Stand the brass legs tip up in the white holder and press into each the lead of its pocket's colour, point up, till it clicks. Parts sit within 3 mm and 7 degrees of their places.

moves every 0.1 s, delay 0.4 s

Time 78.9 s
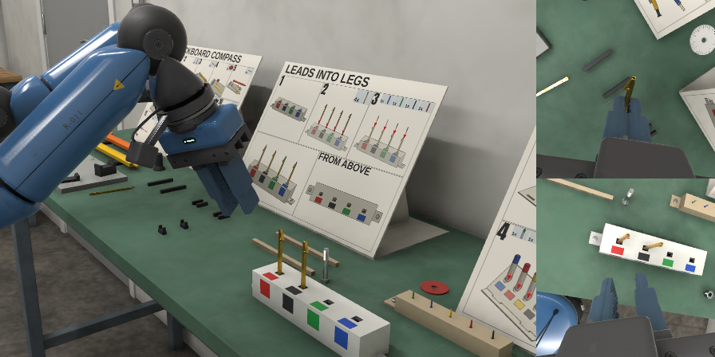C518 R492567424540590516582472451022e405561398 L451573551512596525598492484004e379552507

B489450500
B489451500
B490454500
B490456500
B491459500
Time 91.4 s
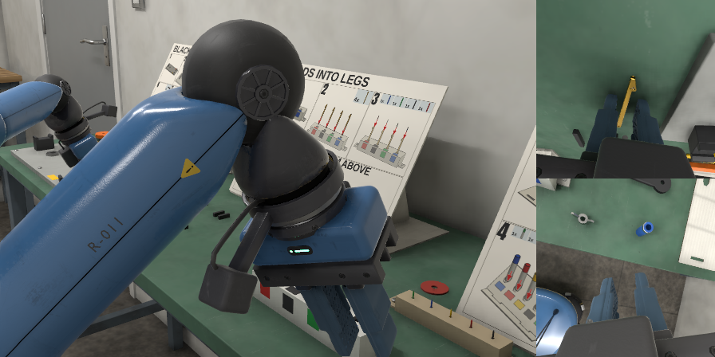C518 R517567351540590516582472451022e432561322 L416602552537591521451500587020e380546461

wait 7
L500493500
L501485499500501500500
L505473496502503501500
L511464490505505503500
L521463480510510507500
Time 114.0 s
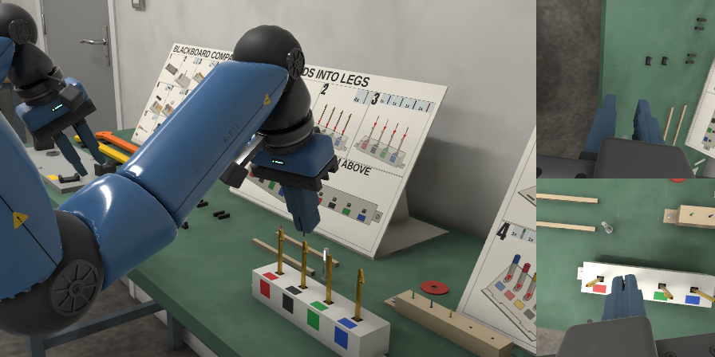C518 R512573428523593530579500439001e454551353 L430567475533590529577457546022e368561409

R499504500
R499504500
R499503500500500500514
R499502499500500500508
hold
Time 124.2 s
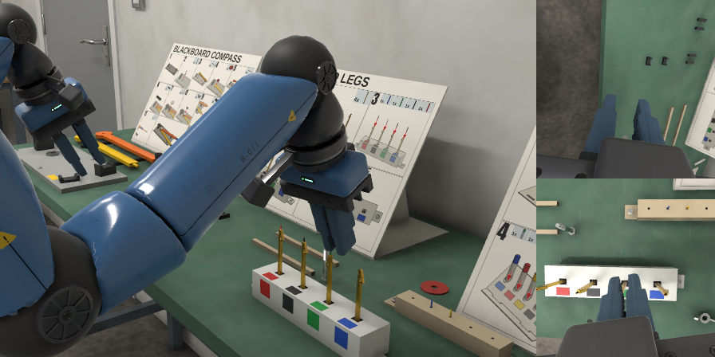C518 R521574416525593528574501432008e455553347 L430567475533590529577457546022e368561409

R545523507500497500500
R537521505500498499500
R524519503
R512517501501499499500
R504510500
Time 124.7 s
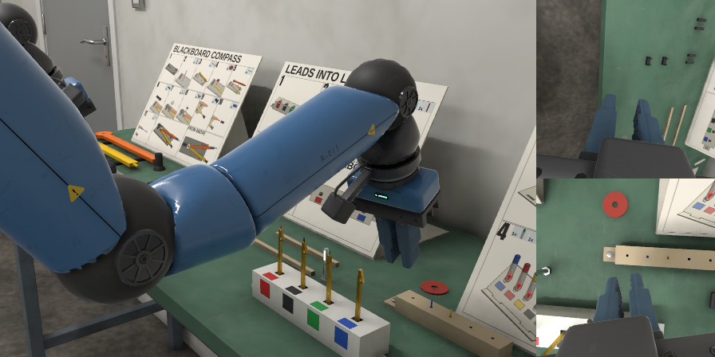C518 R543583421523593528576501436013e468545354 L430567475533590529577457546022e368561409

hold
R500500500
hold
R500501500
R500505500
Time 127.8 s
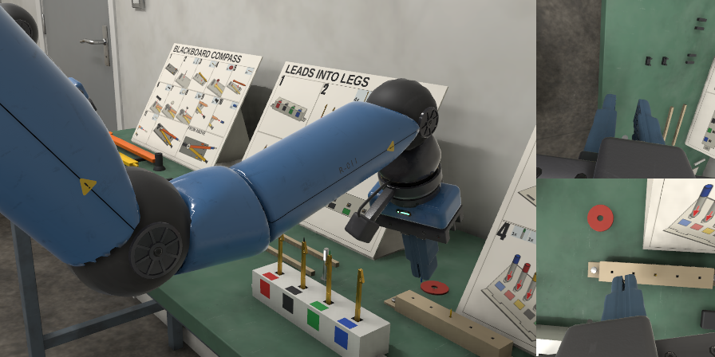C518 R547583420527592529575499434001e471544354 L430567475532590529577457546022e368561409

R479500486499503502500
R489502493
R497501498500501501500
hold
hold
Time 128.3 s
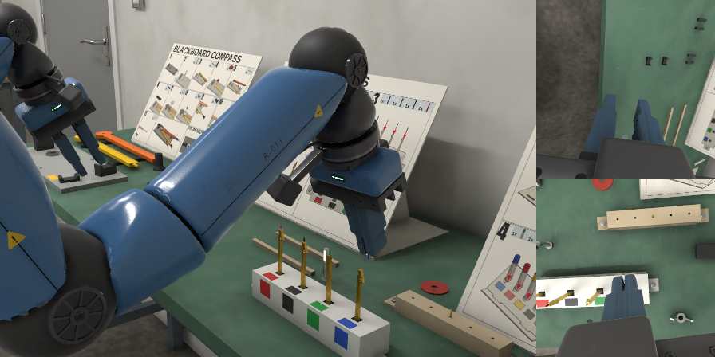C518 R528572409528592525567499426001e458552346 L430567475533590529577457546022e368561409

hold
R500502500
R500504499
R500505499
R500505500
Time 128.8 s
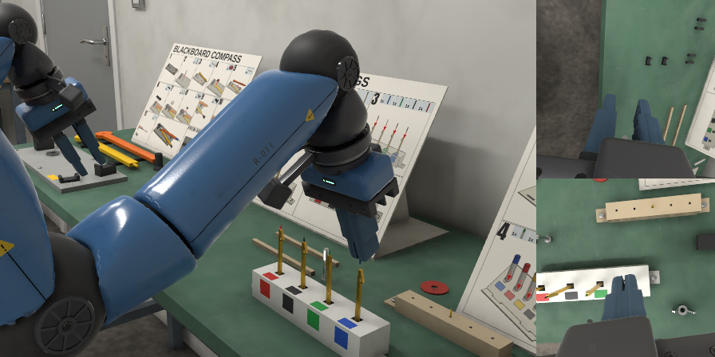C518 R527573408528593525566500425001e456553345 L430567475533590529577457546022e368561409

R500505500
R499504500500500500515
R499502500500500500508
R500501500
hold
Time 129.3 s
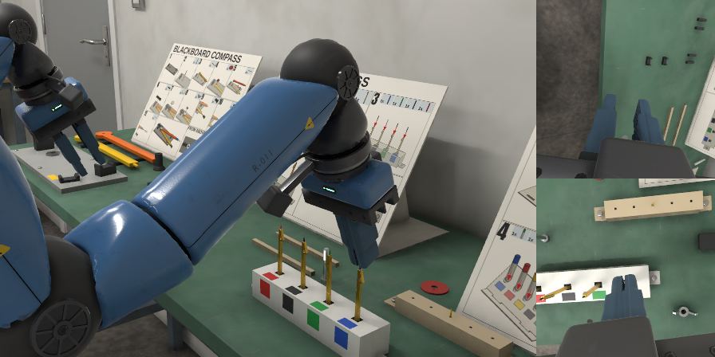C518 R527575407528593525566500425001e456554344 L430567475533590529577457546022e368561409

hold
hold
R500499500
R500497500
R500495500
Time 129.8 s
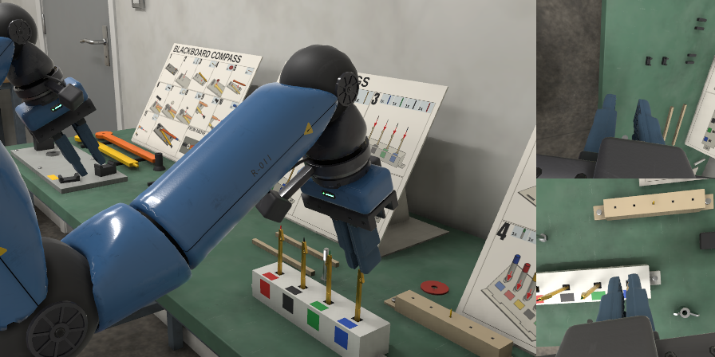C518 R527577407528593525566500425008e455554344 L430567475533590529577457546022e368561409

R500495499
R501496498
R501498497
R502500496
R501502497
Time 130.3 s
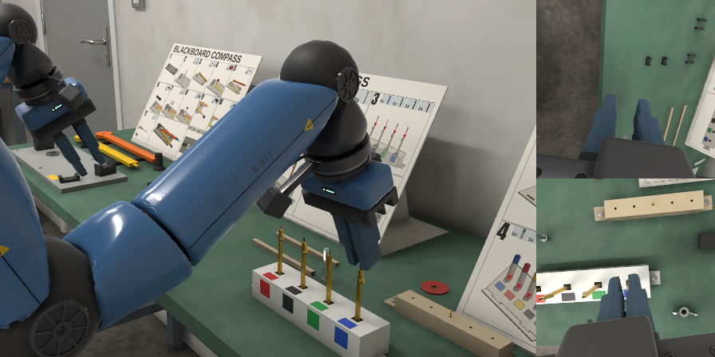C518 R527575407528593525566500425008e456554344 L430567475533590529577457546022e368561409

R500502499
R500502500
R500502500
hold
hold
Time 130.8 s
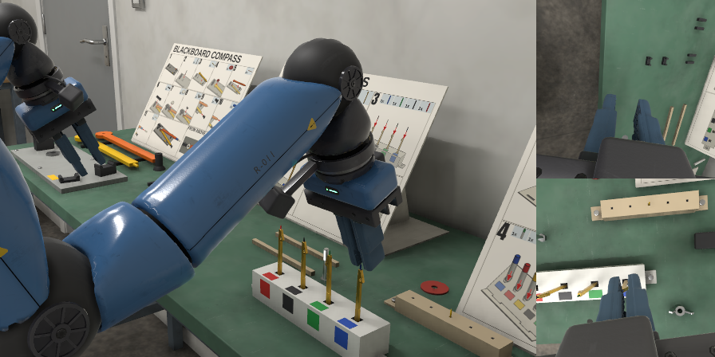C518 R527575406528593525566500425008e456554344 L430567475533590529577457546022e368561409

hold
hold
R497493499500501500540
R490484498500501499540
R477473497501502497540
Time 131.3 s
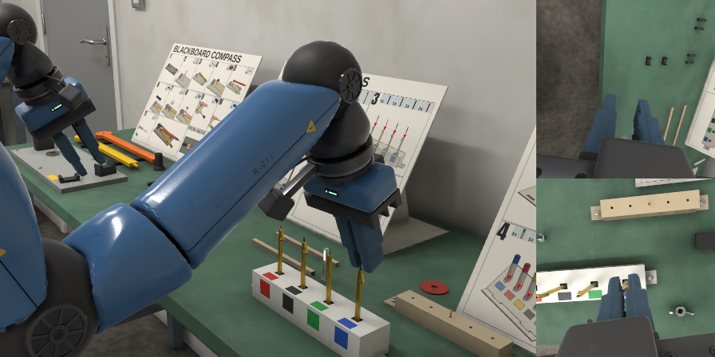C518 R527575406528593525566500425008e456554344 L430567475533590529577457546022e368561409

R464467496503504495540
R459466495504505494540
R460468494504505495540
R468474495504503496540
R478481497503502498540
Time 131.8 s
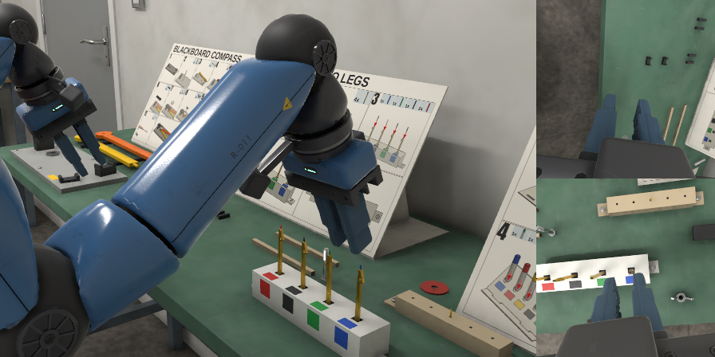C518 R520567405531591525564499423024e453555343 L430567475532590529577457546022e368561409

R489491499502501499540
R497497500501500500534
R499500500500500500500
hold
hold
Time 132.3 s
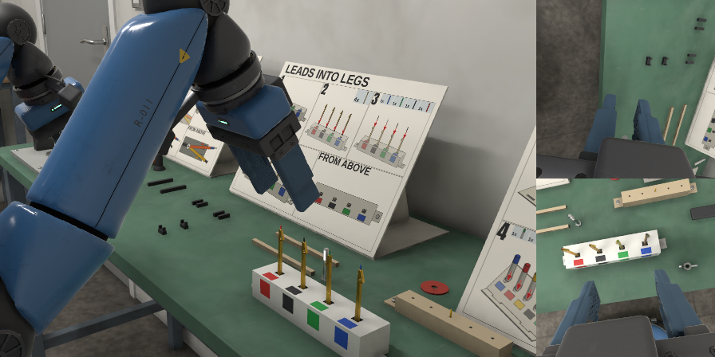C518 R503553403540587529559500419067e444557340 L430567475533590529577457546022e368561409

hold
hold
hold
hold
hold
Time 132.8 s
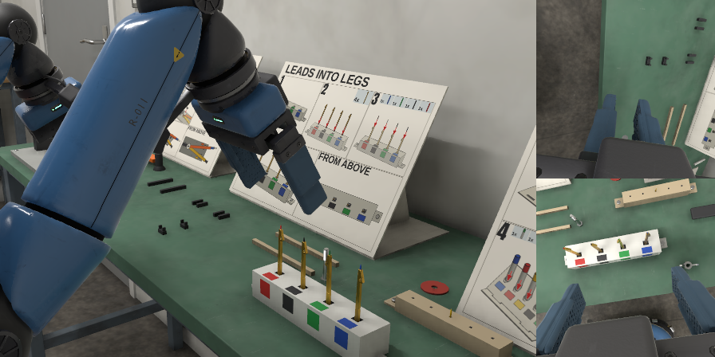C518 R503553403541586530559500419094e444558340 L430567475533590529577457546022e368561409

hold
hold
hold
hold
hold
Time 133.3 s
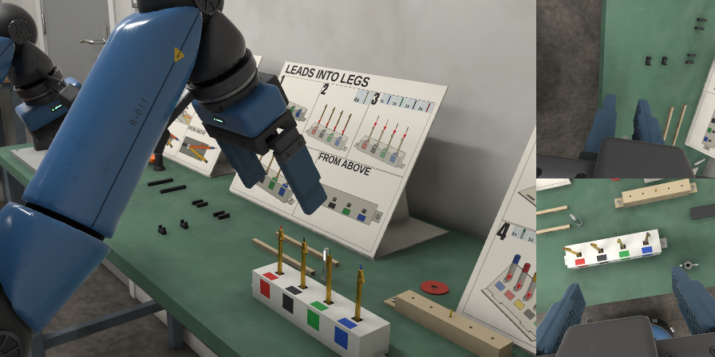C518 R503553403541587529559500419094e444558340 L430567475533590529577457546022e368561409

hold
hold
hold
hold
hold
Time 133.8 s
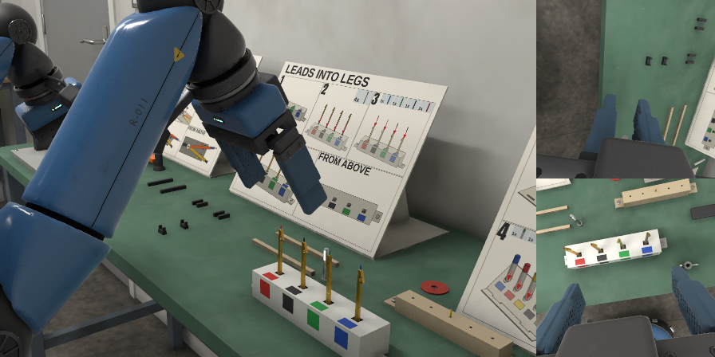C518 R503553403541587530559500419094e444558340 L430567475533590529577457546022e368561409

done
